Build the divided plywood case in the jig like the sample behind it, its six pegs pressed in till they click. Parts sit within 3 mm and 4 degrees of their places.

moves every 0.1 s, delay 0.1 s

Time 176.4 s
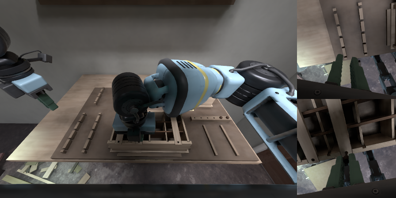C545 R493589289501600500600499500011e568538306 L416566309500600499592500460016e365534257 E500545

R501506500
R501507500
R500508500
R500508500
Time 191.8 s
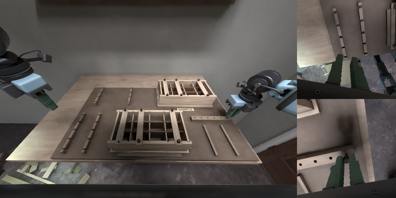C545 R608606328501600500600499500011e641547259 L416565308500600499592500460016e365534256 E500545

R484465495e497488506
R473473492499500500500e496489508
R463482490
R454491487
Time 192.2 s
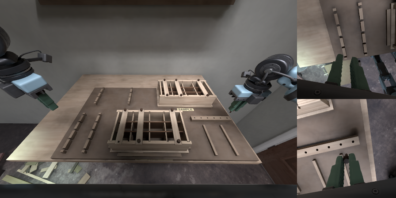C545 R601591327501600500600499500011e640542261 L416565309500600500592500460016e365534257 E500545

R449496486
R448499485
R447499485
R447498485e481496526
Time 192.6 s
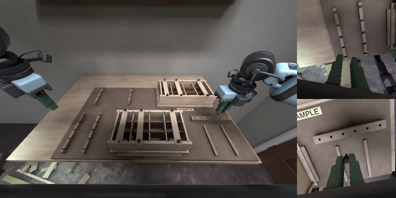C545 R580589320501600500600499500011e635542268 L416565309500600499592500460016e365534257 E500545

R447498486e477495528
R447498486e473497530
R447499485e470497530
R448499485
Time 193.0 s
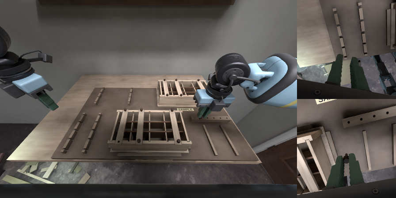C545 R556588314501600500600499500011e625541281 L416566309500600499592500460016e365534257 E500545

R447497485
R447498485
R447498486
R447498485e454493523
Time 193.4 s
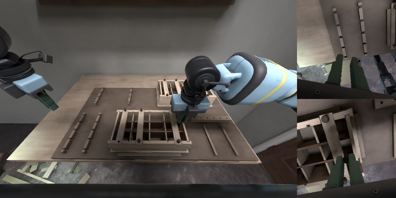C545 R533587307501600500600499500011e608540294 L416566309500600499592500460016e365534257 E500545

R447498485
R447498485
R448498486
R448498486
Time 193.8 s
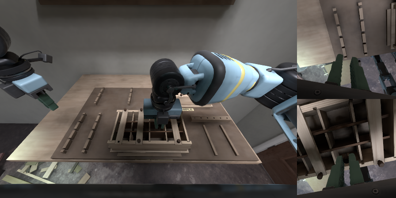C545 R510586300501600499600499500011e586537303 L416566309500600499592500460016e365534257 E500545

R448498485
R449500485
R453502487501500501500
R462504490
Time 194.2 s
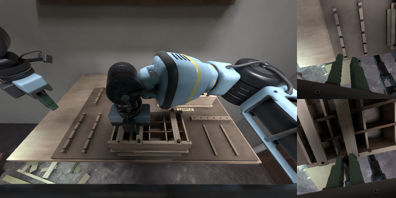C545 R487586293501600499600499500011e563536305 L416566309500600499592500460016e365534257 E500545

R473505492
R484506495
R492506498
R497504500
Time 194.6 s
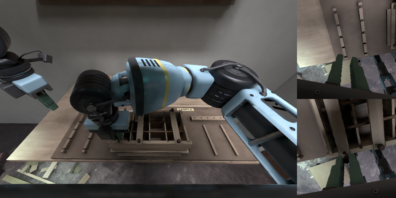C545 R474588289500600500600500500011e550537304 L416566309500600499592500460016e365534257 E500545

hold
hold
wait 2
R500501500
R500503500
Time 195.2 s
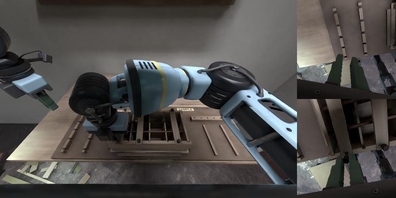C545 R473589289500600500600500500011e549537304 L416566309500600499592500460016e365534257 E500545

R500505500
R500506500
R500507500
R500508500
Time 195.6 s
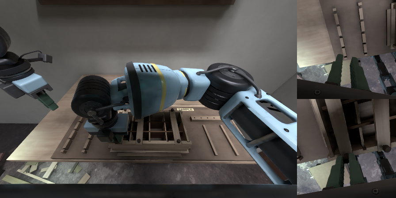C545 R473591289500600500600500500011e549538304 L416566309500600499592500460016e365534257 E500545

R500509500
R500509500
R500506500
hold
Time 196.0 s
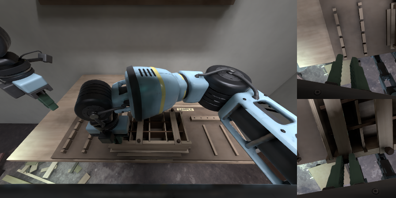C545 R473593289500600500600500500011e549540304 L416566309500600499592500460016e365534257 E500545

R500504500
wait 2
R500504500500500500510
R500503500500500500508
R500502500
hold
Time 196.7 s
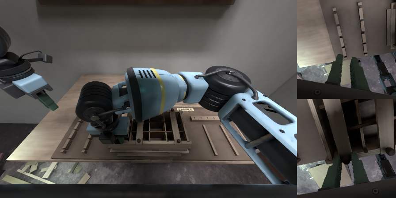C545 R473594289500600500600500500019e549540304 L416566309500600499592500460016e365534257 E500545

R500495500
R500487499
R500486499
R500493499
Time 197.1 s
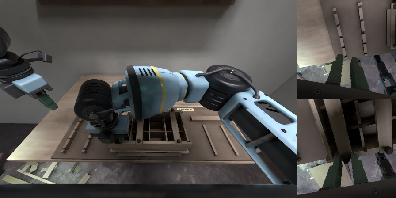C545 R474592289500600500600500500019e549539304 L416566309500600499592500460016e365534257 E500545

hold
hold
R500500500500500500481
hold
hold
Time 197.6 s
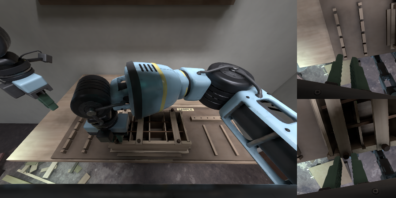C545 R474590289500600500600500500019e549538304 L416566309500600499592500460016e365534257 E500545

hold
R500501500
R500506500
R500512500
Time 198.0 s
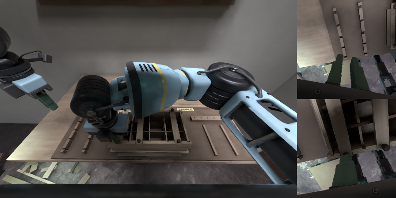C545 R474590289500600501600500500000e549538304 L416566309500600499592500460016e365534257 E500545

R500516501
R500520501
R500517501499500499500
R500516501
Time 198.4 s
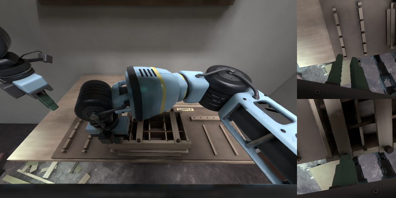C545 R473593289499600501600501500000e549540305 L416566309500600500592500460016e364534257 E500545

hold
hold
hold
R500507501
R501498501
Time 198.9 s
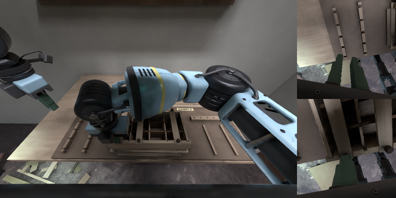C545 R473593289500600500600500500000e549540305 L416566309500600499592500460016e364534257 E500545

R509490501
R520484500
R533487499
R540494499
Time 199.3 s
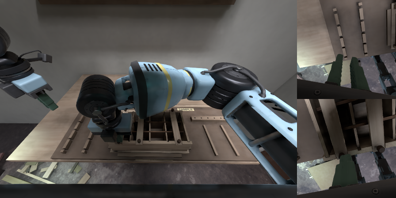C545 R478589289500600500600500500000e553538304 L416566309500600499592500460016e365534257 E500545

R535503500
R525510500e525502500
R513513500
R504513500
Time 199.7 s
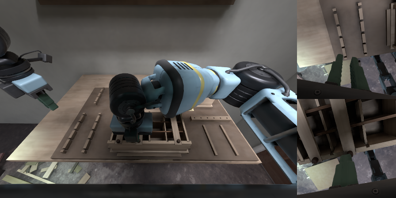C545 R492590289500600500600500500000e567538306 L416566309500600499592500460016e365534257 E500545

R500516500
R500519500
R500516501
hold
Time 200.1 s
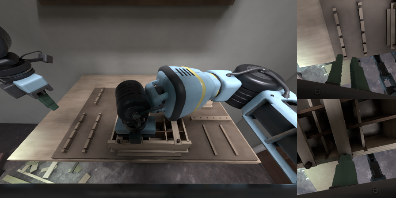C545 R493593290500600501600500500000e569540306 L416566309500600500592500460016e365534257 E500545

hold
hold
R500507500
R499498501
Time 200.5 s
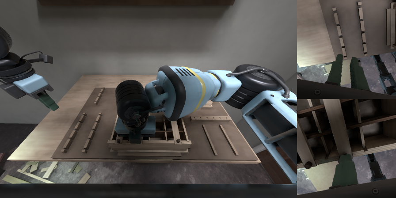C545 R493593290500600500600500500000e569540306 L416566309500600499592500460016e365534257 E500545

R497493505
R494490511
R490491519
R485492528
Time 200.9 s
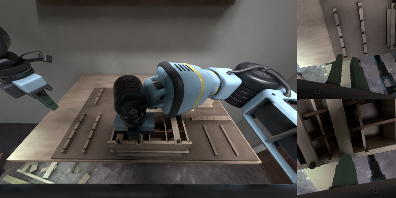C545 R492591291501600500600499500000e568539306 L416566309500600499592500460016e365534257 E500545

R481494536
R478495541
R478497543
R478500543
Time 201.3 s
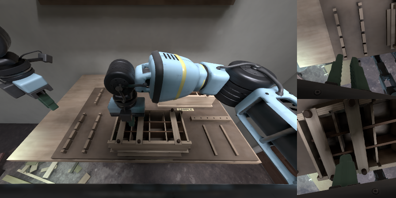C545 R484588306501600499600499500000e561537305 L416566309500600499592500460016e365534257 E500545

R480503539
R483505532
R488506523
R493508515
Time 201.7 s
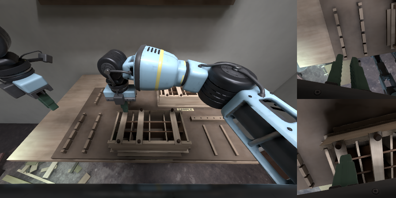C545 R476589323501600499600499500000e550538304 L416566309500600499592500460016e365534257 E500545

R497511507
R499513502
R500515500
R500518500
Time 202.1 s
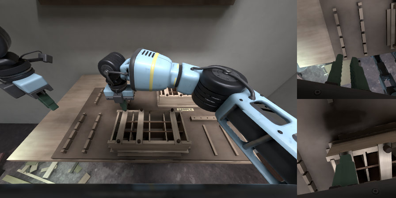C545 R473593327501600500600499500000e547540304 L416566309500600500592500460016e365534257 E500545

R500516500
hold
hold
hold
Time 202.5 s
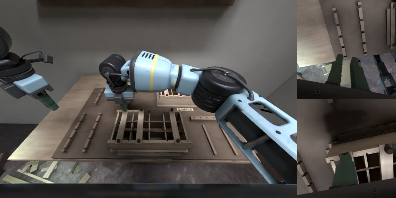C545 R473594328500600501600500500000e546541304 L416566309500600500592500460016e364534257 E500545

R500507500
R501498500
R509490500
R520484500
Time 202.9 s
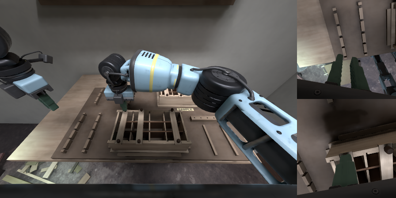C545 R474593327501600500600499500000e547540303 L416566309500600499592500460016e365534257 E500545

R533487499
R540494499
R535503500
R525510500
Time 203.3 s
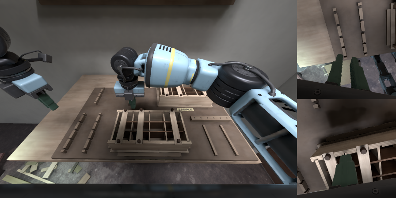C545 R486588327501600500600499500000e560538306 L416566309500600500592500460016e365534257 E500545

R513513499
R504514499
R500515500
R500520501
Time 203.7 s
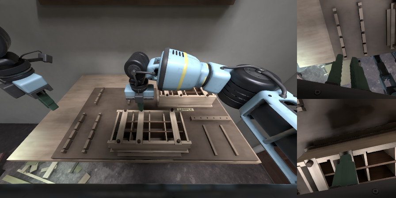C545 R493592327500600500600500500000e567540306 L416566309500600500592500460016e365534257 E500545

R500519501
hold
hold
hold
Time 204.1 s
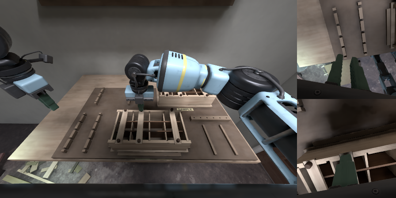C545 R493594328500600501600500500000e567541307 L416566309500600500592500460016e365534257 E500545

R500507500
R501498500
R507493500
R515488500
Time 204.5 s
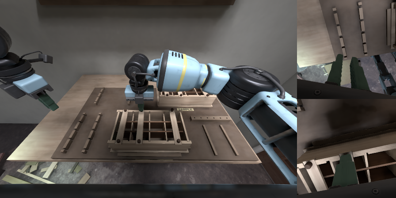C545 R493593327501600500600499500000e567541306 L416566309500600499592500460016e365534257 E500545

R527488499
R538491499
R547495500
R551497500
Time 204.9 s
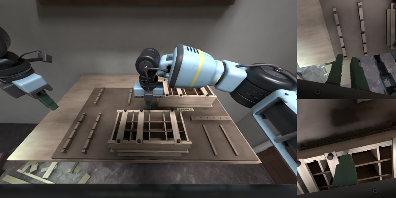C545 R502589327501600500600499500000e578539305 L416566309500600500592500460016e365534257 E500545

R548500499e544499487
R542503499e538500487
R531507500e526503490
R520509500
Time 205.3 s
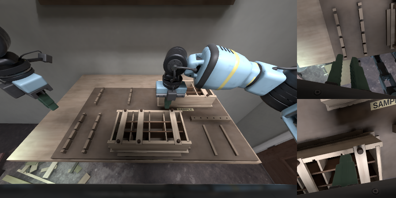C545 R525588327500600500600500500000e597538300 L416566309500600500592500460016e365534257 E500545

R509511500
R503515500
R500516501500500500500
R500520501
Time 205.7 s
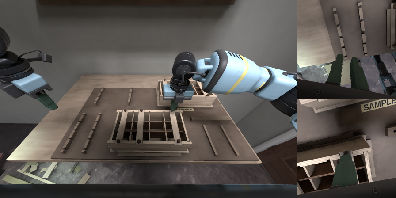C545 R531592327501600500600499500000e602541298 L416565309500600500592500460016e365534257 E500545

R500519501
hold
hold
hold
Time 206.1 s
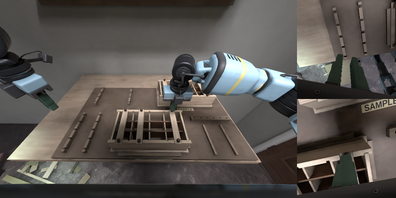C545 R531593328500600501600500500000e602542298 L416566309500600500592500460016e365534257 E500545

R500507500
R500498499
R500493493
R500488485
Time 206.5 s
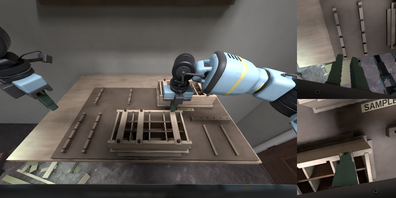C545 R531593326501600500600499500000e602541297 L416566309500600499592500460016e365534257 E500545

R500488472
R499491461
R499495454e510494494
R500497450
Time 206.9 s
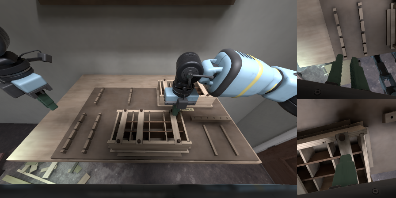C545 R531588315500600500600500500000e605539296 L416565309500600500592500460016e365534257 E500545

R500500451
R499503457
R499506469
R499509480
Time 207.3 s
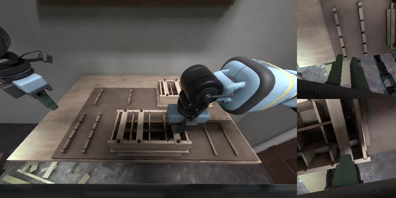C545 R531588295500600501600500500000e608538295 L416566309500600499592500460016e365534257 E500545

R500512490
R500514497
R500516500
R501519501
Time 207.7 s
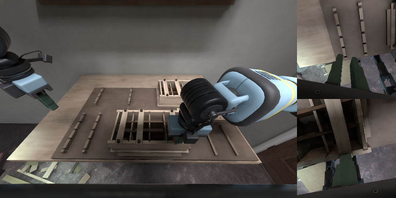C545 R531592289500600500600500500000e608541295 L416566309500600500592500460016e365534257 E500545

R501517501e501506500
hold
hold
hold
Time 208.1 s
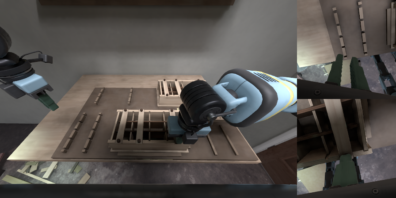C545 R531593290500600501600500500000e608540295 L416566309500600499592500460016e365534257 E500545

R500508501
R500499501500500500500
R500488501
R500480500
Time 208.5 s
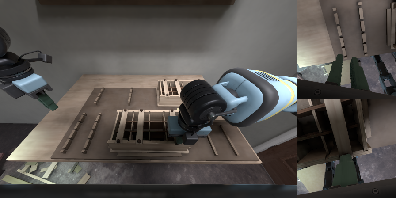C545 R531592289500600500600500500000e608540294 L416566308500600499592500460016e365534257 E500545

R499485499
hold
R500500501
hold
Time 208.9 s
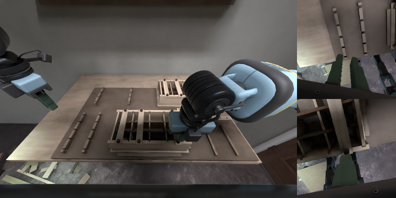C545 R531587289500600501600500500000e608537295 L416565309500600500592500460016e365534257 E500545

hold
hold
R505498501500500500540 L500501500500500500540
R511497503500500500540 L500501500500500500540
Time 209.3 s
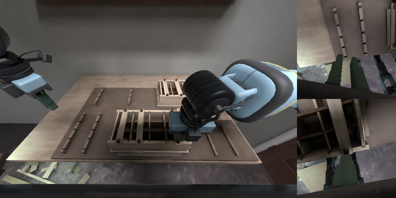C545 R531587289500600501600500500000e608537294 L416565309500600500592500460016e365534257 E500545

R519494506500500500540 L500500500500500500540
R528491508500500500540
R538488510499500500529
R544486512e537496467
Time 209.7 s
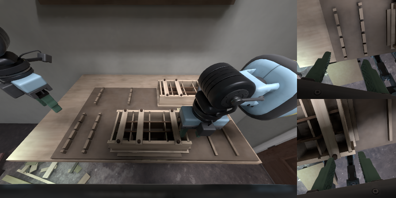C545 R541583292500600501600500500052e616537289 L416565309500600500592500460060e365534256 E500545

R547485513e535495464
R548484513
R548485513
R548484514
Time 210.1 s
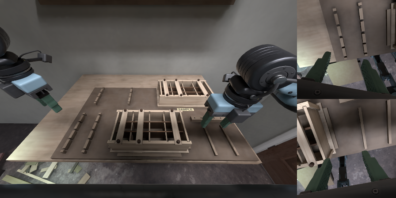C545 R562577298500600500600500500060e631536274 L416566309500600500592500460060e365534257 E500545

R547485513
R545486512
R539487511500500499500
R532490509
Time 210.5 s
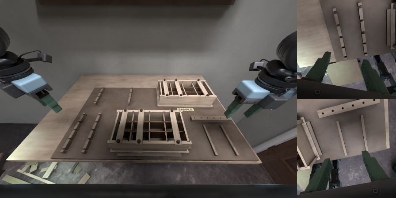C545 R582570304500600500600500500060e640537260 L416565309500600500592500460060e365534257 E500545

R522493507e504496490
R514496504
R507498502
hold
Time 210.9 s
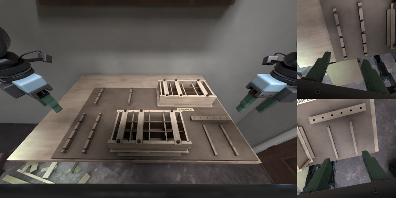C545 R591568307501600500600499500060e642536255 L416566309500600500592500460060e365534257 E500545

hold
R499500500
hold
hold
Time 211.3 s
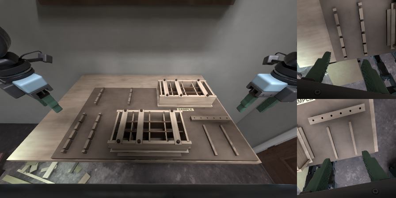C545 R591568307501600500600499500060e642536255 L416566309500600500592500460060e365534257 E500545

hold
hold
hold
R500500501
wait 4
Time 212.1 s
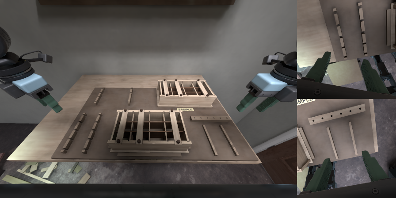C545 R591568307501600500600499500060e642536255 L416566309500600500592500460060e365534257 E500545

hold
hold
hold
hold
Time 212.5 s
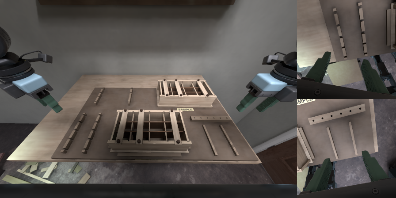C545 R591568307501600500600499500060e642536255 L416566309500600500592500460060e365534257 E500545

hold
hold
hold
hold
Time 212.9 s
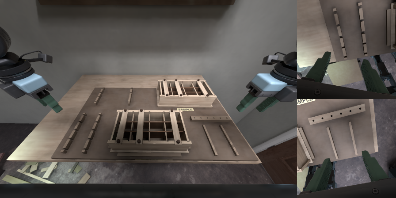C545 R591568307501600500600499500060e642536255 L416566309500600500592500460060e365534257 E500545

done
